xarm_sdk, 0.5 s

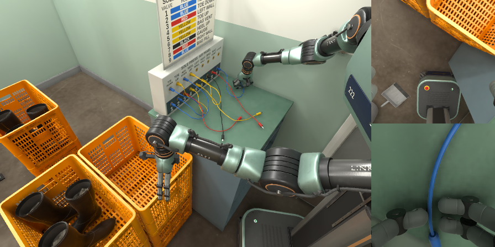R 333 -713 4, 3 -29 -96, 96 27 -5, 10, tips 0 -14 129, 12 13 130, -12 13 131. L 615 83 163, 0 0 -100, 0 -100 0, 126, tips 0 75 145, 12 -74 147, -12 -74 147. Base. Camera 480 444 823, 13 -68 -72, -98 -17 -2
right.set_servo_cartesian([333.1, -712.6, 4.1, -176.9, 16.9, 106.4])
right.set_gripper_position(66)
right.move_thumb(0.0, -13.9, 129.3)
right.move_index(11.5, 13.1, 130.3)
right.move_middle(-11.5, 12.8, 130.8)
left.set_servo_cartesian([615.2, 83.4, 163.2, -179.9, 0.1, 0.1])
left.set_gripper_position(850)
left.move_thumb(0.0, 75.1, 145.4)
left.move_index(11.5, -74.1, 146.5)
left.move_middle(-11.5, -74.1, 146.5)
base.move(0.0, 0.0, 0.0)

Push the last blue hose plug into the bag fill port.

right.set_servo_cartesian([332.5, -712.9, 3.2, -176.8, 16.9, 106.4])
right.set_gripper_position(0)
right.move_thumb(0.0, -7.2, 129.5)
right.move_index(11.5, 5.1, 131.0)
right.move_middle(-11.5, 3.5, 130.6)
left.set_servo_cartesian([615.1, 83.2, 163.3, -179.9, 0.1, 0.1])
base.move(0.2, -0.1, 0.0)
